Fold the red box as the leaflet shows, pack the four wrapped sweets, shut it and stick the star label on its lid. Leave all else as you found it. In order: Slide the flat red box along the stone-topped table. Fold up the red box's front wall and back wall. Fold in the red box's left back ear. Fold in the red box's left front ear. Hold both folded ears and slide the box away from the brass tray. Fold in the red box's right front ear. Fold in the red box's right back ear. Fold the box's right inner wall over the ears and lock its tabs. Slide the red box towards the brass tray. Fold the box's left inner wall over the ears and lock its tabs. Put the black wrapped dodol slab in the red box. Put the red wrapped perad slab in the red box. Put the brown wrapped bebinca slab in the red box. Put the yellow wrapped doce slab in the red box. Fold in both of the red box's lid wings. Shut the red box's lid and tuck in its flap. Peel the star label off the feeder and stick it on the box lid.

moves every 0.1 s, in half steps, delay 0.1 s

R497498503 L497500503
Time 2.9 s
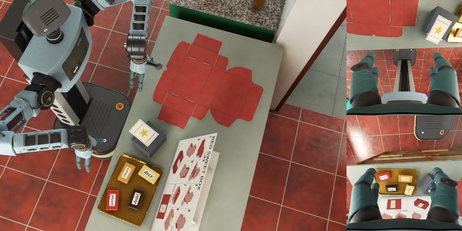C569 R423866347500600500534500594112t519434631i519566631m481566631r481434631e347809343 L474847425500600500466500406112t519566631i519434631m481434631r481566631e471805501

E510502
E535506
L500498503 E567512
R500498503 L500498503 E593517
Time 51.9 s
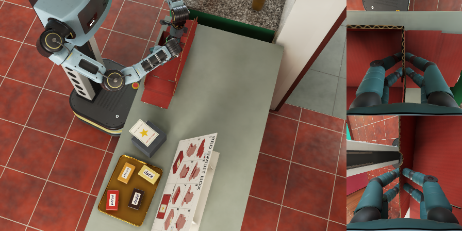C569 R483908479458587525585547476000t518491630i519503629m481504629r481492631e442851420 L509918512491600502530501595000t518505630i519493631m481495630r481508630e483858579

R510512564500502500500t500522487i500483492m500481491r500532477 L512502564
R505512538t500508496i500494497m500494497r500512494 L507502538
R500512519t500499500i500501500m500501500r500499500 L502502518503502501500
Rt500497500i500504501m500504501r500497500
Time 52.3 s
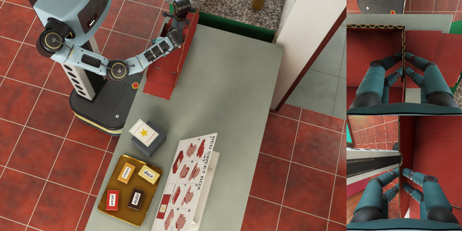C569 R485908489458587526585547476000t518490631i519503629m481504629r481491631e446850430 L511918521492600502530501595000t518505630i519493631m481495630r481508630e481852587

Rt500496499i500506501m500507501r500496499
Rt500491500i500516502m500516502r500490499
Rt500490500i500517502m500516502 L498502501
Rt500495500i500512501m500510501r500494499
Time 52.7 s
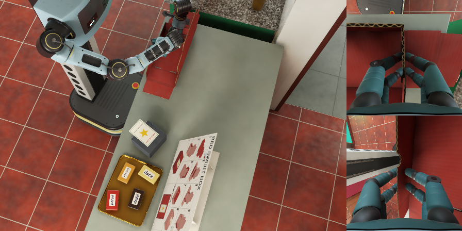C569 R485909490458587526584548476014t518482631i519512630m481513630r481484631e446850432 L511918522491600503531500595000t518505630i519493631m481495630r481508630e481852588

Rt501500500i500505501r500498500
Rt500502500
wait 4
R497498499502498499500
R497486499505488490500
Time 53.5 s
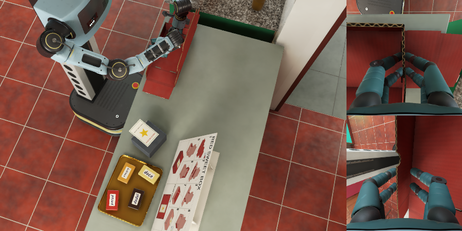C569 R485909490458587526584548475024t518480631i519520631m481520631r481480631e446850432 L511918522491600503531500595000t518505630i519493631m481495630r481508630e481852588

R496472499508478480500
R496462499510470473500
R493458498513464470500t500504500i500495500m500496500r500505500
R480456490514456461500e486490437
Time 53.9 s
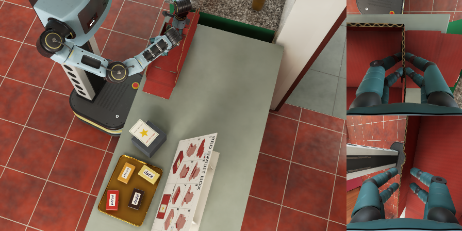C569 R484906490464590525590540486024t518480631i519520631m481520631r481480631e445850428 L511918522491600503531500595000t518505630i519493631m481495630r481508630e481852588

R461456480517446453500t500504500i500495500r500505500
R435464466520440448500t500504500i500496500m500496500r500505500
R415476454522438448500t500501500i500496499r500503499
R411492443522436448500t500509497i500485494m500486495r500515494
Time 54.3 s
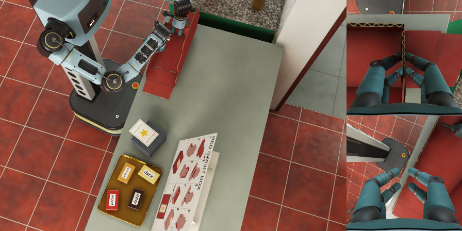C569 R480899487481595525597515516015t518484631i519515631m481516631r481485631e441849415 L511918522491600503531500595000t518505630i519493631m481495630r481508630e481851588

R419508435521436446500t500503499i500495498m500496499r500505498
R439524431521436446500t500509496i500486494m500487494r500514494
R457538426521436446500t500500501i500501501m500499501r500500501
R468546422521436446500t500497502i500507503m500505503r500493503
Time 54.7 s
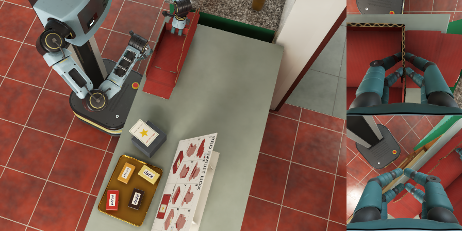C569 R468898478499595532587485547000t518490629i519506628m481509629r481493628e424850395 L511918522491600503531500595000t518505630i519493631m481495630r481508630e481851588

R473552420521436446500
R475554418521434446500
R479552423519438446500 Lt500478486i500535473m500531477
R486536443514458461500m500501500
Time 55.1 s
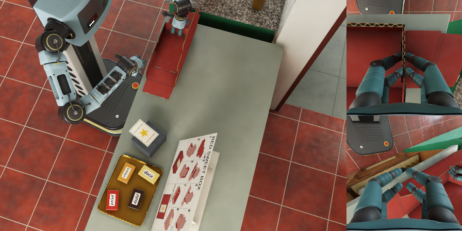C569 R463907464515586549549451572008t518488631i519511631m481512631r481488631e403847383 L511918522491600503531500595000t518505630i519493631m481495630r481508630e481851588

R494518470507478478500
R499506490
hold
hold
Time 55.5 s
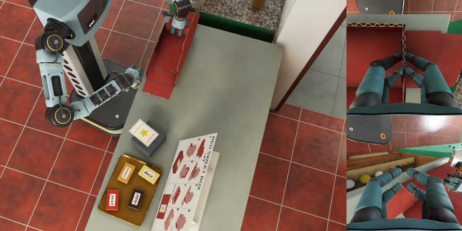C569 R461912457519580557525440576009t518487631i519512631m481513631r481487631e394845380 L511918522491600503531500595000t518505630i519493631m481495630r481508630e481851588

hold
R508500510500502500500
R521500518
R543500508
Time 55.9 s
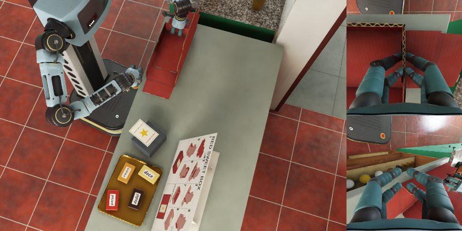C569 R462912457519580557525440576009t518487631i519512631m481513631r481487631e394845380 L511918522491600503531500595000t518505630i519493631m481495630r481508630e481851588

R562502495
R574504493
R577506502e562510520
R574510518
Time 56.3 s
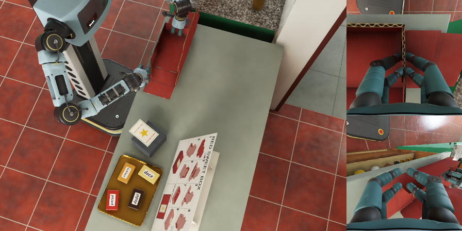C569 R472913457519580557526439575009t518487631i519512631m481513631r481487631e401847382 L511918522491600503531500595000t518505630i519493631m481495630r481508630e481851588

R569516533
R558514543
R545508548
R533502545
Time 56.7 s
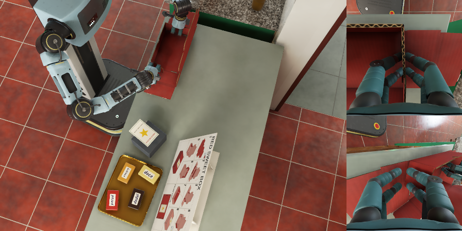C569 R484915463519580558526439575009t518487631i519512631m481512631r481487631e412850388 L511918522491600503531500595000t518505630i519493631m481495630r481508630e481852588

R526500542
R522500543
R517500547i500504501
R509500548
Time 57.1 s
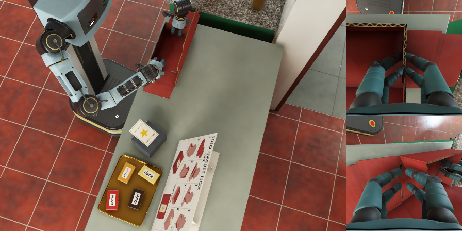C569 R489915470519580557526440575006t518487631i519510630m481513631r481487631e419852393 L511918522491600503531500595000t518505630i519493631m481495630r481508630e481852588

R501498544i500505502
R496498531i500505502
hold
hold
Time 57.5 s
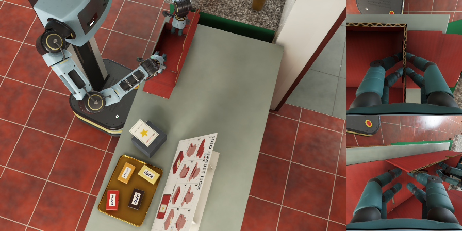C569 R490915477519580557526440575010t518487631i519513631m481513631r481487631e422854396 L511918523491600503531500595000t518505630i519493631m481495630r481508630e481852588

R496500495
R489498464
R483494430i500501500
R478484404
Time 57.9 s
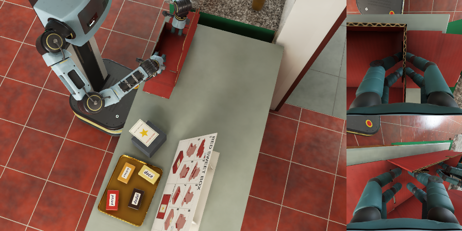C569 R489915476519580557526440575012t518487631i519515632m481513631r481487631e422854396 L511918523491600503531500595000t518505630i519493631m481495630r481508630e481852588

R480474392i500499499e449464446
R498478393i500498499
R519488393
R536500398
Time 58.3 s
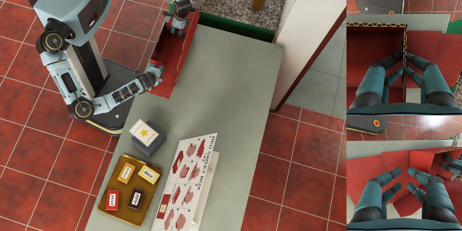C569 R487912456520580557526440575011t518487631i519514631m481513631r481487631e413849387 L511918522491600503531500595000t518505630i519493631m481495630r481508630e481851588

R543502402i500499500
R554502415
R565502428
R578502444
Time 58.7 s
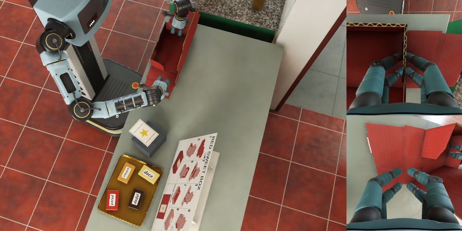C569 R495912440519579558525439575010t518487631i519513631m481513631r481487631e413847386 L511918522491600503531500595000t518505630i519493631m481495630r481508630e481851588

R586500461
R582500481
R575498501
R553500534
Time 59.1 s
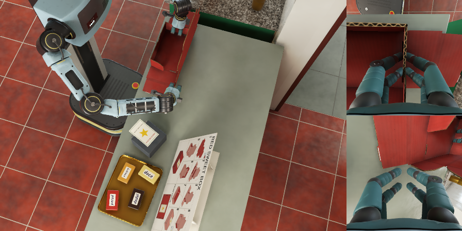C569 R509912434519579558525439575010t518487631i519513631m481513631r481487631e424848393 L511918522491600503531500595000t518505630i519493631m481495630r481508630e481851588

R530498559497502499500e534496530 Li500535472m500531478r500469479
R486500562e497500497
R448500551e466502470
R429500545e452504460
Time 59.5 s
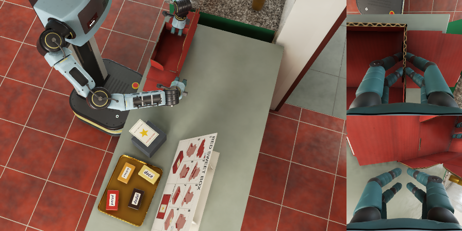C569 R514912441519580557526440575010t518487631i519513631m481513631r481487631e430847398 L511918522491600503531500595000t518506630i519493630m481495630r481508630e481851588

R429502551
R444508563
R459514570
R477514572
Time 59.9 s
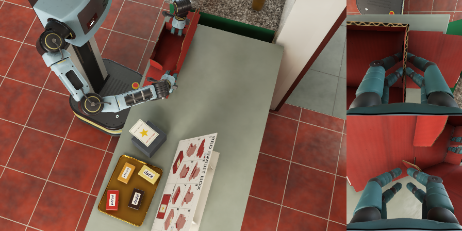C569 R503913450520580557526440576009t518487631i519513631m481513631r481487631e423848392 L511918522491600503531500595000t518506630i519493630m481495630r481508630e481852588

R490512567
R498506558
R501502551
R505500549
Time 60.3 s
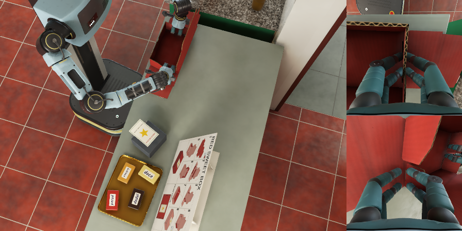C569 R500915462520580557526440576009t518487631i519513631m481511630r481487631e424851395 L511918522491600503531500595000t518506630i519493630m481495630r481508630e481852588

R511500549m500503501
R520498544
R524498536m500504501
R518498521m500504501
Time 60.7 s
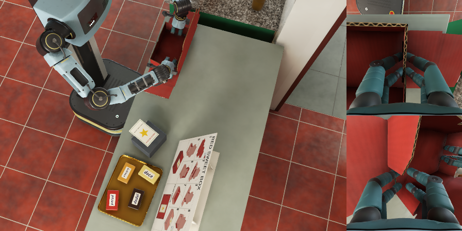C569 R503915470519580557526440576009t518487631i519513631m481511630r481487631e428852400 L511918522491600503531500595000t518506630i519493630m481495630r481508630e481852588

Rm500504501
Rm500504501
R496498495
R482498468m500502501e485490476
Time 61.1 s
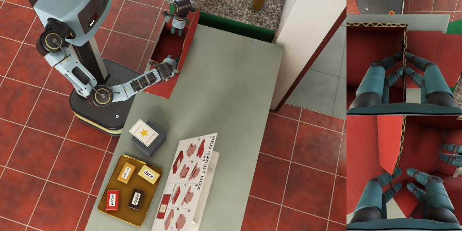C569 R505915472519580557526440576009t518487631i519513631m481514631r481487631e430852402 L511918522491600503531500595000t518506630i519493630m481495630r481508630e481852588

R466494436m500501501
R454484413m500500501
R450474408
R461476433m500499500
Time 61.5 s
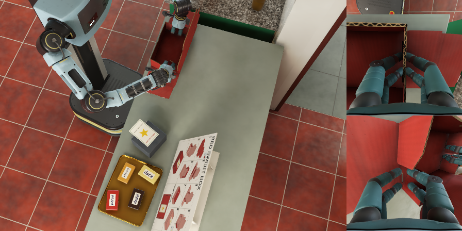C569 R500914461520580557526440576009t518487631i519513631m481515632r481487631e425850396 L511918522491600503531500595000t518506630i519493630m481495630r481508630e481851588

Rm500498499
hold
hold
hold
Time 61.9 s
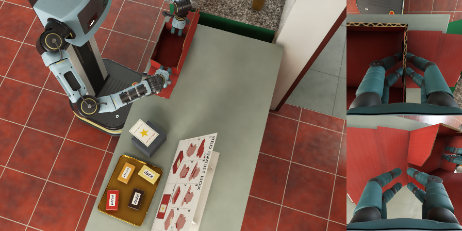C569 R496911455520580557526440576009t518487631i519513631m481514631r481487631e419848390 L511918522491600503531500595000t518506630i519493630m481495630r481508630e481851588

hold
R478474485506500498500t500491500i500509500m500508500r500491500 L498502501487500505500
R458448471511500496500t500490500i500510500m500509500r500490500 L499500503476500509500
R444434456515500495500t500491500 L497498503468500511500
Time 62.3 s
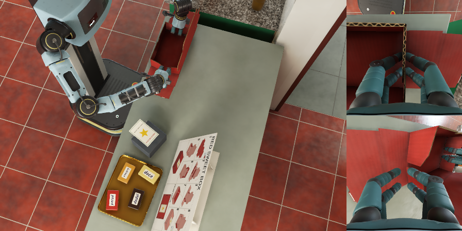C569 R494909454520579558526439575017t518483631i519516631m481516631r481484631e418848389 L511918523490599500531504595000t518506630i519493630m481495630r481508630e481851588

R443436448517500494500m500505500 L499496503466500512500
R450448433518498496500 L499494503468498511500e482484526
R460464419518498496500 L501492502472498510500
R470480411517498494500 L499492503477500508500
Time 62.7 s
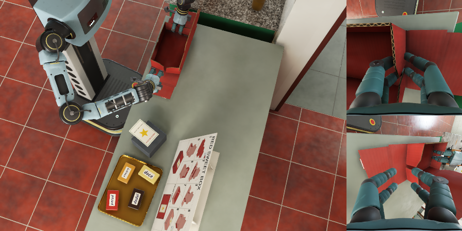C569 R486899445523573565524431569029t518477631i519523631m481523631r481477631e405844381 L511917523484597481530523593000t519505630i519493631m481495630r481507630e478847594

R477496413519500493500 L499492503481500507500t500479488m500532476
R484516431517500494500e471502496 L499490503483500506500
R488534453517500494500 L499488503487500505500
R491550476517500494500 L501490502491500503500
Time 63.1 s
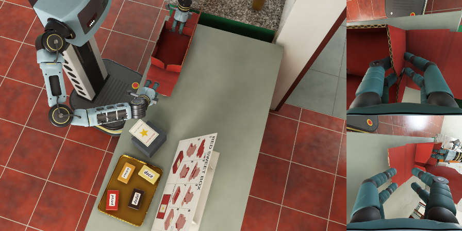C569 R482899431525565572521424561030t518477631i519523631m481523631r481477631e396842379 L511916523480593471529534589000t519505630i519492631m481495631r481507630e476845597

R495558487515500495500
R496544495511500496500
L497500499
hold
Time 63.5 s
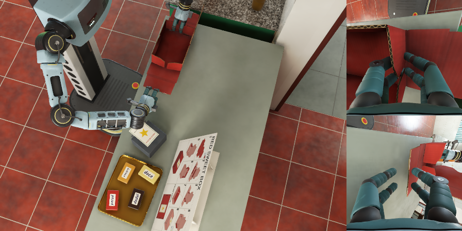C569 R482907429526557578518418554030t518477631i519523631m481523631r481477631e396847381 L512915523479592468528537589000t519505630i519492631m481495631r481507630e476844598

R498500501
Lt499479488i501537471r501470480
hold
R505498507
R513496519
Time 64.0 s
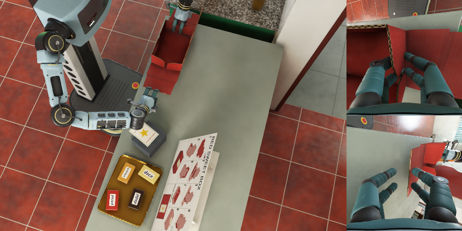C569 R482908429526557578518418554030t518477631i519523631m481523631r481477631e396848381 L512915523479592468528537589000t519505630i519492631m481495631r481507630e476844597

R520496531
R520498537 Li501537471m501533475r501470480
R515500537t500505500i500495500m500494500r500504500
R508500529
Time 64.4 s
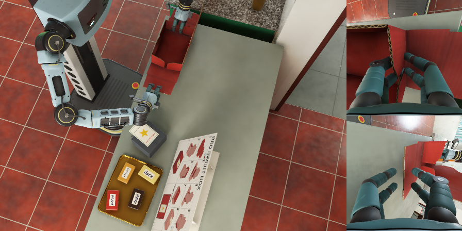C569 R485907433526557578518418554030t518477631i519523631m481523631r481477631e398849382 L512915523479592468528537589000t518505630i519492631m481495631r481507630e476844597

R505500519t500505500i500495500r500504500
Rt500505500i500495500m500494500r500504500
Rt500505500i500495500m500494500r500504500
Rt500505500i500495500r500504500
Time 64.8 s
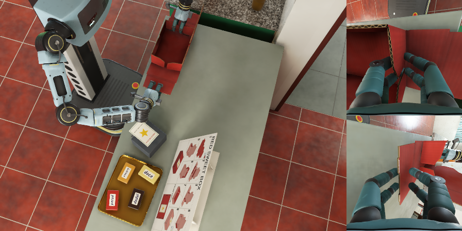C569 R486907437526557578518418554017t518484631i519517631m481516631r481482631e400850383 L512915523479592468528537589000t518505630i519492631m481495631r481507630e476844597

Rt500505500i500495500m500494500r500504500
Rt500505500i500495500m500494500r500504500
Rt500505500i500495500m500494500r500504500
Rt500505500i500495500m500494500r500504500
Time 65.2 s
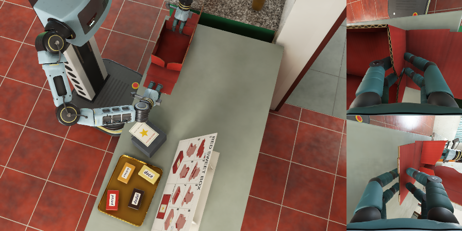C569 R486907437526557578518418554005t518490631i519511631m481510631r481486631e400850383 L512915523479592468528537589000t518505630i519492631m481495631r481507630e476844597

R497498503492500503500t500503500i500495500m500495500r500504500 L498500501504500499500
R497494510477500508500t500499500i500500499m500499500r500504501 L497504499513500495500
R499490515464500513500t500506497i500492496m500491496r500507497e524462485 L495506498523500492500
R501488521459500515500t500516492i500478488m500478487r500521489e538458486 L497508497530500489500
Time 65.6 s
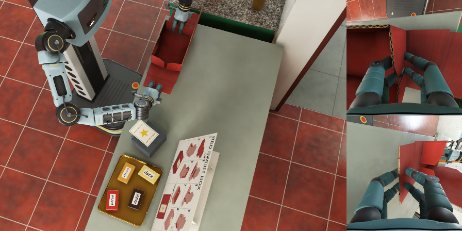C569 R486907438525563573520423560003t518490632i519509631m481507632r481488632e401849383 L511915523480594472529533590000t518505630i519493631m481495631r481507630e476844597

R504490528456500514500t500524486i500468479m500467477r500532479e549460493 L496508495536500487500
R504492535456500514500t500524485i500467477m500466474r500533477 L496508495541500485500t500480489i501537470m501533475r501470481
R506490540454500514500i500469478m500467475r500531478 L495508493543500484500
R510484545455500516500 L495508493545500484500
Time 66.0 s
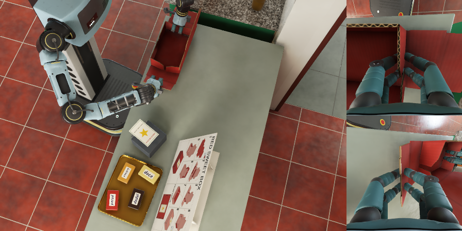C569 R486906442519581555526442577000t518493630i519506630m481505631r481492630e407842381 L511917523487599493530511595000t518505630i519493630m481495630r481508630e479849592

R514474552455500516500t500523486r500530479 L498508494541500485500
R517466560455500516500i500470479 L498506494536500487500
R520462567455500516500 L499504496526500491500t500478487i501535471m501531476r501468479
R524464574455500516500
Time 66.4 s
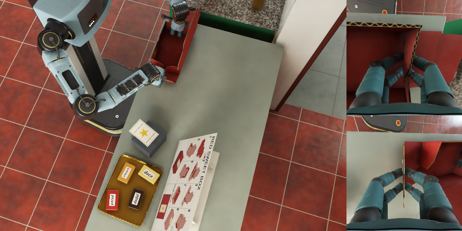C569 R489902450511594531530467590000t518493630i519506630m481505631r481493629e421838385 L511918522496599516531486594000t518506631i519494630m481496630r481509631e482855584

R527472580455502516500i500469478r500528482 L498504501508500499500i501534473m501530478r501468479
R525480582455502516500
R525492580457502516500t500521488i500467476m500465474r500526484 L498506501
R525504580457502516500 Li501534473m501530478r501467478
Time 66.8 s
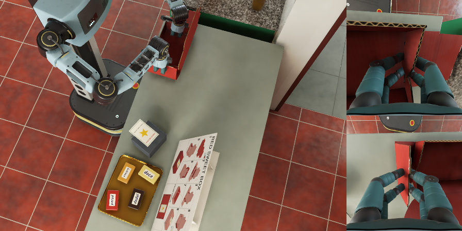C569 R493898461502600504532495595000t518495629i519507631m481507632r481495628e440833400 L511918522497598521530481593000t518507631i519494629m481496629r481509631e483856581

R518510568464500513500t500511495i500481489m500480489r500513493
R511510549t500501500i500499500m500499500r500501500
Rt500498500i500502499m500501499r500498500
Rt500497501i500503499m500503499r500496501
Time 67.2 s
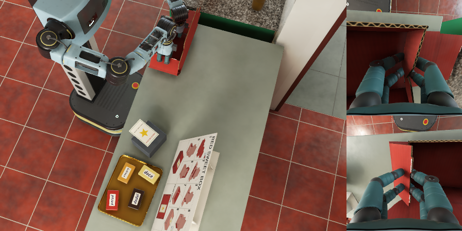C569 R496898469495599484531517593000t518493629i519509632m481509633r481494628e451831420 L511918522498598521530480593000t518507631i519494629m481497629r481509631e483856580

R498506505t500490501i500509498m500510498r500489501
Rt500487501i500511498m500512497r500485502
Rt500486501r500483502
Rt501489500i500504499m500504499r500486501 Lt500477486i501534474m501529479r501467477
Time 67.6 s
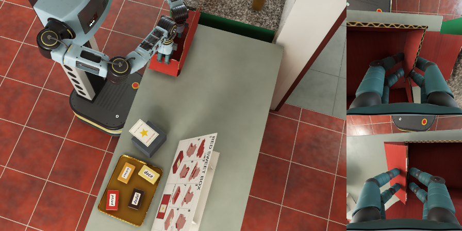C569 R496899471495599485531516594022t518481631i519519631m481520631r481481630e451832421 L512918522498598521530481593000t518507631i519494629m481497629r481509631e483856581

Rt501493500i500501500r500490501
Rt500505499i500492499m500492499r500507499
R496486495508502497500t500510499i500491498m500492498r500512498e495490481
R493464486521502493500m500493498r500513498
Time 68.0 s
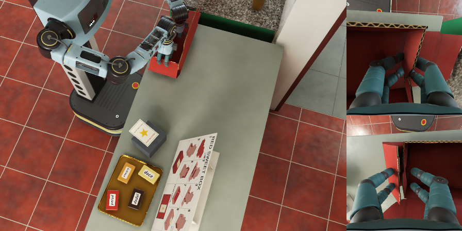C569 R496899471495599485531515594029t519474631i519519630m481519630r481474631e451832421 L512918522498598521530481593000t518507631i519494629m481496629r481509631e483856581

R489446476534500488500i500496499
R488440466542500487500t500505499i500497499m500497499r500506499
R483446453544500486500t500503500i500499500m500498500
R477458436544500486500t500499500i500503501m500502501r500500501
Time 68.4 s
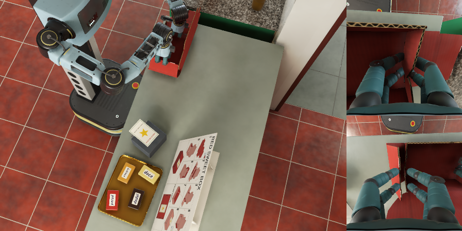C569 R495891468502600504532495595014t519483630i519513629m481514629r481484629e446830409 L512918522498598521530481593000t518507631i519494629m481497629r481509631e483856580

R472474421544500486500t500496501i500508502m500507502r500495502
R467488408542500487500t500495501i500509502m500508502r500493502 Li501533475
R466504404542500487500t500494501i500509502m500509502r500492501
R466522406541500485500i500506501m500506501
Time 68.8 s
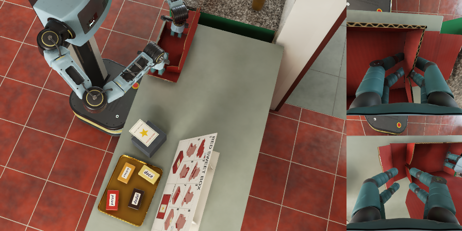C569 R490886455510595530530469590024t519479631i519520630m481520630r481480631e430832390 L512918522498598521530481593000t518507631i519494629m481497629r481509631e483856580

R468538412543500484500
R471552419544500486500e394524464 Lt501476486m500529480r500466476
R476562434544500486500t500499500
R483572453541500485500
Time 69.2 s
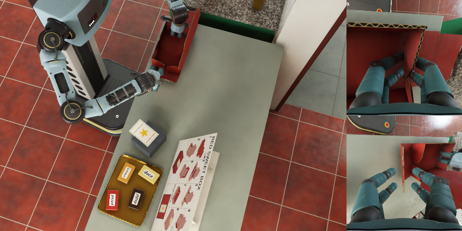C569 R486891442517585550527447580032t519476631i519524631m481524631r481476631e409837380 L512918522498598521530481593000t518507631i519494630m481497629r481509631e483856580

R491582476541502485500
R499588496541502485500
R500576506534502488500
R501548508520500491500
